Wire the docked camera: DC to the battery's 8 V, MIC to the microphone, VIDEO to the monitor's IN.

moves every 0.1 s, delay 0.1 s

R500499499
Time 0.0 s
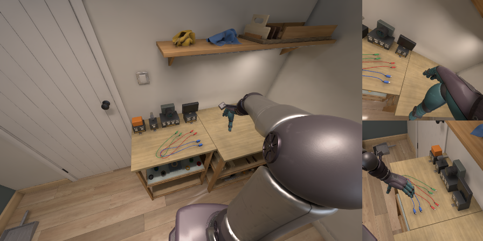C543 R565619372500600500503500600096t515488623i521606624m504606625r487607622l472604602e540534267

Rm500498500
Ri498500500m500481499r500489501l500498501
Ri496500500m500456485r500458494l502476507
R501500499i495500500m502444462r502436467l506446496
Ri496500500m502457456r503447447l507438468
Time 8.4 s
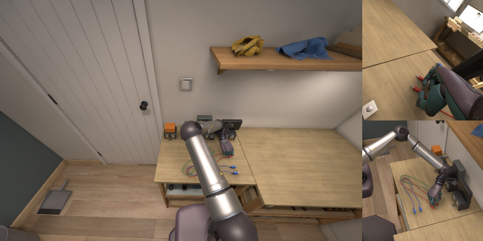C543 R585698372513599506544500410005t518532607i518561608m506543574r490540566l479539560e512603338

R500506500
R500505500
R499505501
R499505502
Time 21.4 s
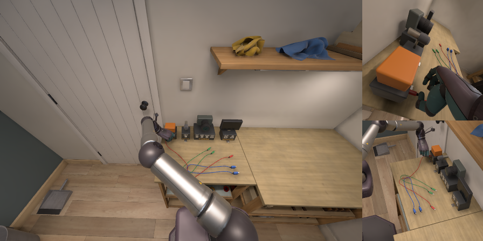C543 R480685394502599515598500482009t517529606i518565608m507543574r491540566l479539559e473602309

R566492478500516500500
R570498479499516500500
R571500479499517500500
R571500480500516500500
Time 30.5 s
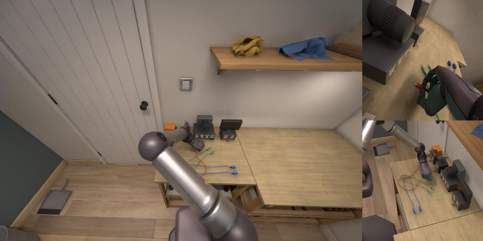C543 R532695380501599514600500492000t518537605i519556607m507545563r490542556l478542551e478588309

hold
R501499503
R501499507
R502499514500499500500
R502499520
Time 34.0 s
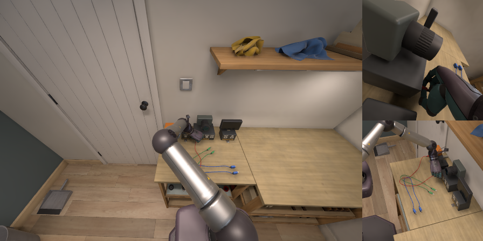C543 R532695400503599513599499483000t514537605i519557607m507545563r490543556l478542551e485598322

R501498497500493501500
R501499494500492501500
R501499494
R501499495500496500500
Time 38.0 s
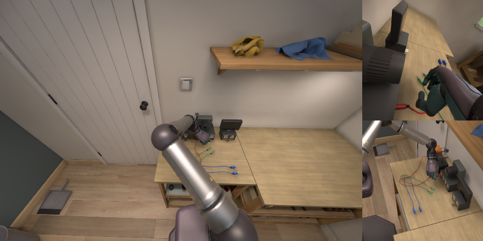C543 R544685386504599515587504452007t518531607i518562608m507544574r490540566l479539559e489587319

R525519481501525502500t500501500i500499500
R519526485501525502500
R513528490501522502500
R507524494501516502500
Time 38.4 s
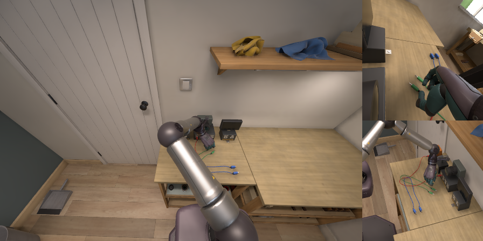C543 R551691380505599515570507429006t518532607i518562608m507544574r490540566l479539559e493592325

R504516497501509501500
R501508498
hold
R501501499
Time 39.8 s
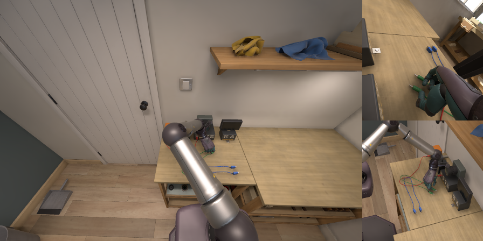C543 R552697379506599515562508422006t518532607i518562608m507544574r490540566l479539559e495595327

R500512502500499501500
R499513502
R498512502
R498509502501500500500
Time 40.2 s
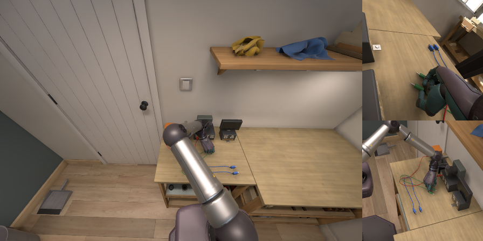C543 R552701380505599515562508422006t518532607i518562608m507544574r490540566l479539559e495598328

R499506501
hold
hold
hold
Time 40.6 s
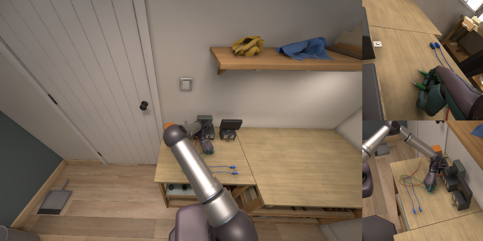C543 R551703380506599516562509422006t518532607i518561608m507544574r490540566l479539559e495599329

Rt500504500i501495500
hold
Rt500504500
Rt500499500i499500500
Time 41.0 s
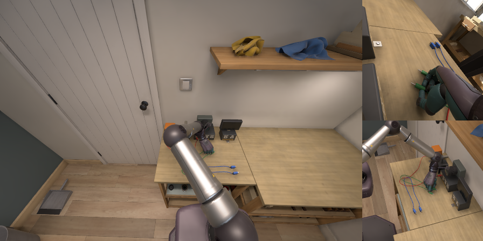C543 R551703380506599516562509422001t518534607i519558608m507544574r490540566l479539559e495599329

Rt501507496i501493496m500500498r500500498l500500499
Rt502515490i503486490m500500497r500500497l500500497
Rt503520487i505481487m500500497l501500497
R501500499i504482488m500500497r500500497
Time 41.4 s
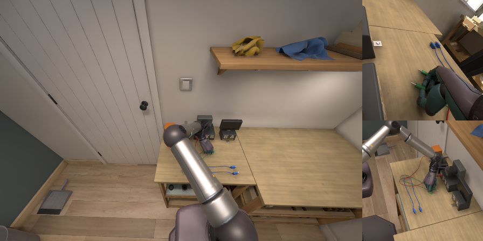C543 R551703380505599516562509422000t518537605i519557607m507544572r490540564l479539557e495599328

Rt502519489i504481488m500500497r500500497l501501497
Rm500500497
Rm500500497r500500497
Ri504481487m500500497r500501497l500500498
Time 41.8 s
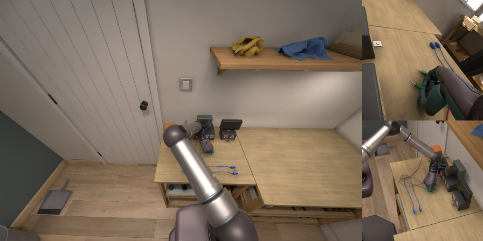C543 R551703380506599516562509422000t518537605i519556607m507544568r490540561l479540554e495599329

hold
Rm500500497r500501497l500501498
hold
hold
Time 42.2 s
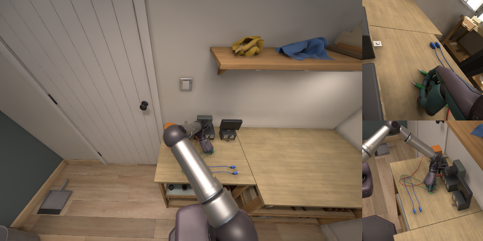C543 R551703380506599515562509422000t518537605i519556607m507544565r490541557l479541552e495599329

R501498500m500501498r500501499l500501499
R501495500500499500500
R500487499500497500500
R497478498500494500500i504481486r499501499
R488470496500488499500
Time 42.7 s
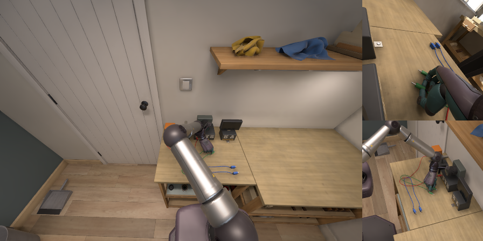C543 R551701380505599516563509423000t518537605i519556608m507545563r490542556l478542551e494597327

R479468494499482498500
R467473493499478498500
R459482492499476498500
R454490491499475498500
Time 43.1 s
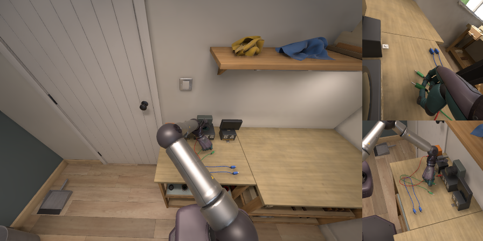C543 R544692379504599516577507437000t518537605i519556607m507545563r490542556l478542551e487589318

R452495490499475497500
R451497490499475497500
R451499490499475497500
R451500492499475498500
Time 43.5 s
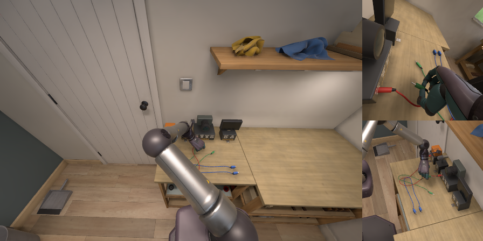C543 R528690376503599515592504461000t518537605i519556607m507545563r490542556l478542551e478586307

R453502495499475498500
R461506504499479498500
R471511513499484498500
R483512516
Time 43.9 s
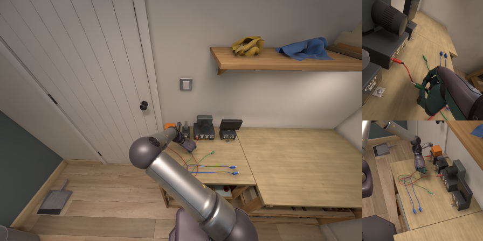C543 R513691376501599515599501487000t518537605i519556607m507545563r490542556l478542551e472587300

R492509514500495500500
hold
R500501503
hold
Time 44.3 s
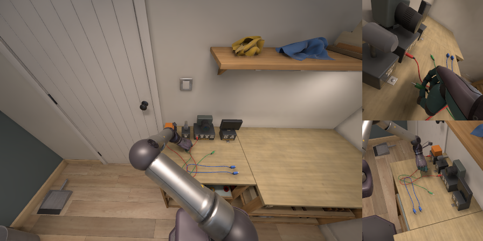C543 R510694380501599514600500493000t518537605i519556607m507545563r490542556l478542551e472590302

hold
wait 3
R501499502
R502499507
R502500514
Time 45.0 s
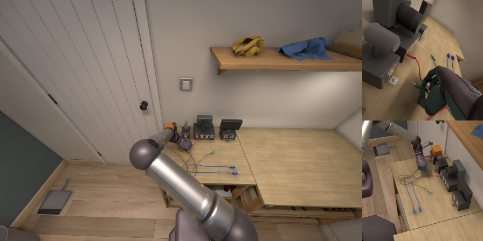C543 R510694381501599514600500493000t518537605i519556607m507545563r490542556l478542551e473590303

R502500520
R501500524
R502499525
R502500523
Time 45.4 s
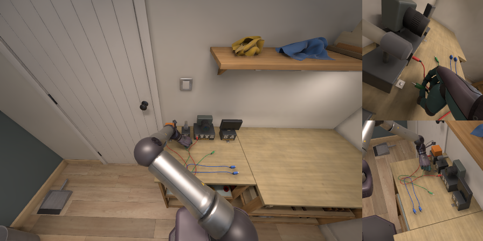C543 R510695388501599514600500493000t518537605i519556607m507545563r490542556l478542551e475593308

R502499519
R501499514t502518489i504480485r500501500
R501499509
R501499506
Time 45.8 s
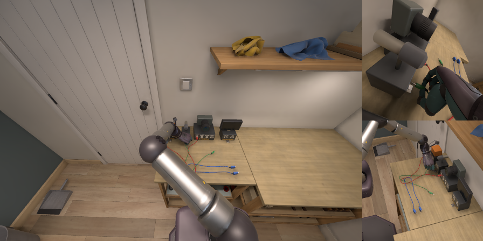C543 R510695394501599514600500493000t518537605i519556607m507545563r490543556l478542551e477596311

R501499504
R501499503
R501499503
R500499504500501500500
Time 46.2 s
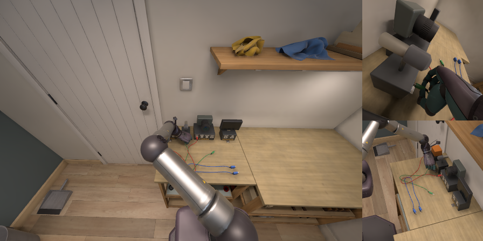C543 R510695395501599514600500493000t517537605i519556607m507545563r490543556l478542551e477597312

R500499504
hold
hold
R501499502
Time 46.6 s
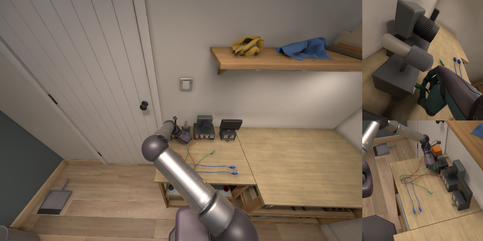C543 R510695396501599514600500492000t517537605i519556607m507545563r490543556l478542551e478597313

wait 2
R500498503501502500500
R500498505500503500500t504518490
R500498506500504500500
R500498506500504500500
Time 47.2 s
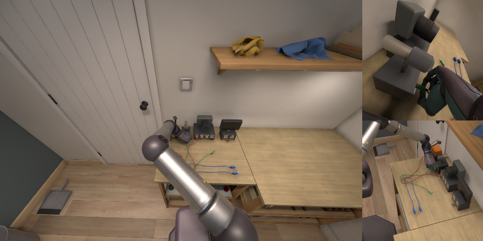C543 R510695397501599514599500490000t517537605i519556608m507545563r490543556l478542551e478598314

R500498507501504501500
R500498508501503501500
R500498509501503501500
R500498510500503500500
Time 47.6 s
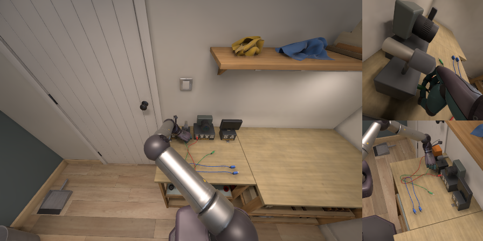C543 R510694398502599514599500485000t515537605i519556608m507545563r490543556l478542551e479600316

R500498511500504500500
R500498511t505519488i504481487
R500498510501502500500
hold
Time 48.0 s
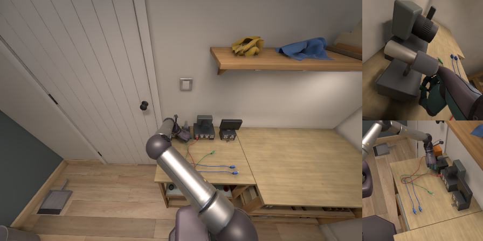C543 R510694400503599514598500481000t513537605i519557608m507545563r490543556l478542551e480601318

R500498502501498500500
R501498499500495501500
R501499495500493501500
R501499493500493500500
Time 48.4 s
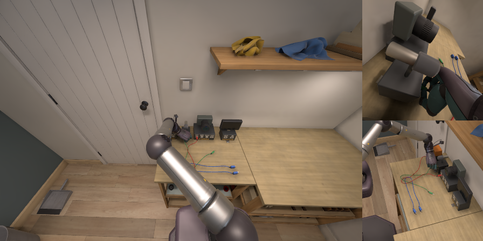C543 R510694399502599514599500483000t514537605i518557608m507545563r490543556l478542551e480600316

R501499493500495500500
hold
hold
hold
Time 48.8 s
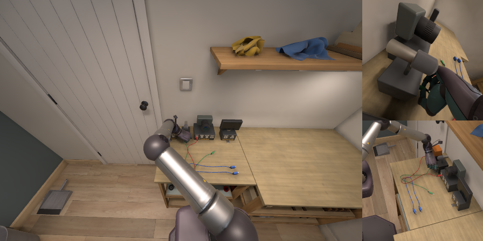C543 R510694398501599515599500489000t516537606i519556608m507545563r490543556l478542551e479598314

R501499499
hold
hold
R501499498501500500500
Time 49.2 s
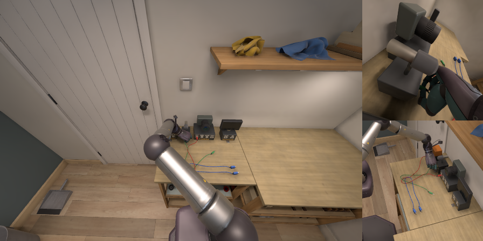C543 R510694398501599514599500489000t516537606i519556608m507545563r490543556l478542551e479599315

R501499499500500500500
hold
hold
hold
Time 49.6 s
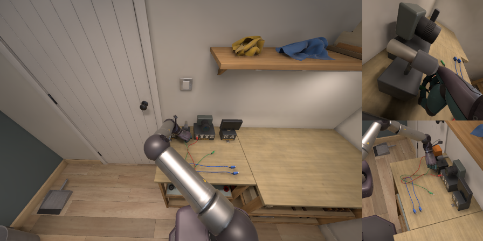C543 R510694399501599514599500489000t516537606i519556608m507545563r490543556l478542551e479599315

Rt503518488
Rt502509495i502490494
Rt500499500i500499500
Rt500498500i500502500
Rt500496502i499504500
Rt501493501i499508499m500499503r500499502l500499502
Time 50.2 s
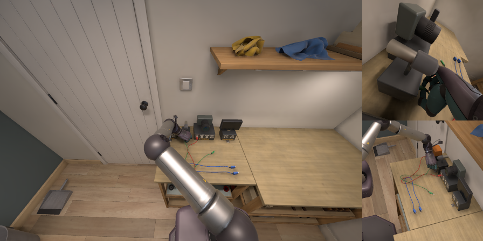C543 R510694399501599514599500489002t515535606i519558608m507545563r490543556l478542551e479599315

Rt502492502i499508499m500499507r500497504l500499503
Rt502497500i500504500m500498507r500498506l501497504
Rt501501499m500499507r500499505l501499505
R501498498i500499500m499500505r500500503
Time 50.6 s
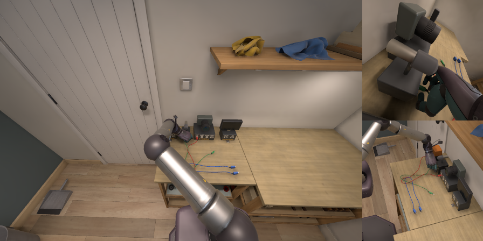C543 R510694398501599514599500489011t517528607i518565608m507543570r490540561l478539555e479599315

R501495495r500500502l500500503
R501488492500501500500r500500502
R503481489500503500500r500500502l500500502
R512475485500507500500r500500502
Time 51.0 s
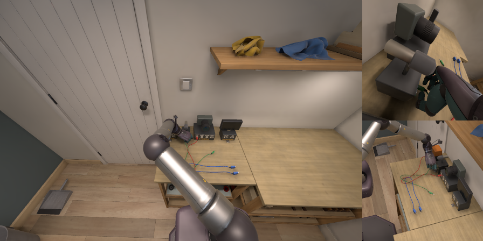C543 R510693397501599514599500488009t517530606i518565608m506543573r490540564l478539558e478596313

R524472479500513500500
R538477474500518500500m500500501
R549485471500521500500i500499500
R556494470499523500500
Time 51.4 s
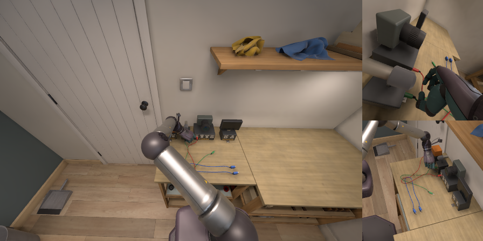C543 R518685391503599514597500474009t517530606i518565608m506543574r490540566l478539559e480589312

R559499470499523500500
R560501471499523500500
R561501471500523500500
R560505471500523500500
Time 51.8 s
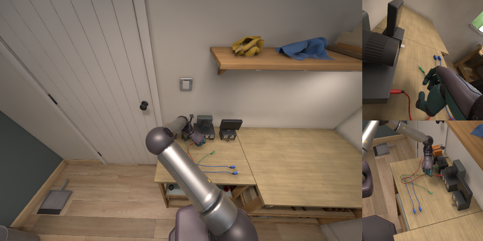C543 R537684381507599512587500450008t517530606i518564608m506543574r490540566l478539559e485587316

R558511471500524500500
R549520476499522500500
R536530482499519500500
R522531489499514500500
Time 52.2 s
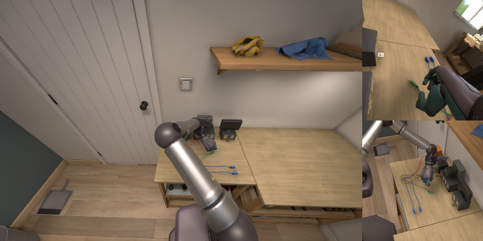C543 R555688373510599510571500430008t517530606i518564608m506543574r490540566l478539559e492590323

R510526494500509500500
R504515497
hold
R501502499
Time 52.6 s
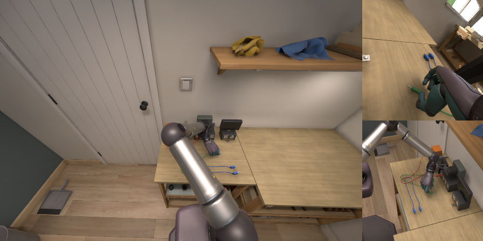C543 R558697371511599508563500423008t517530606i518564608m506543574r490540566l478539559e494594326

hold
hold
hold
R501502500
R501504501
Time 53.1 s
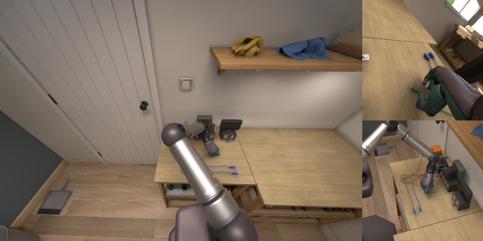C543 R558697371511599508563500423008t517530606i518564608m506543574r490540566l478539559e494595326

R501509502
R501513502500501499500
R501514501
R501513500
